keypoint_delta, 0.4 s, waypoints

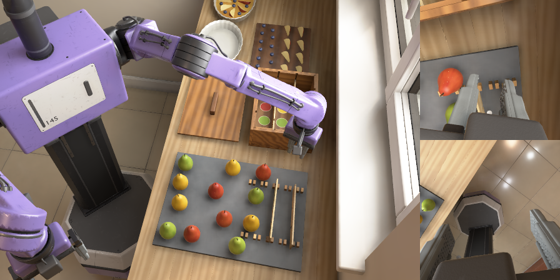R -301 806 244, 0 100 0, -80 0 -60, 94. L 254 1065 675, 0 100 1, 85 0 -52, 29. Base. Camera 1205, -1 83 56, 100 1 0

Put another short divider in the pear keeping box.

R500500501 L497529396507501517493501482 B500500500
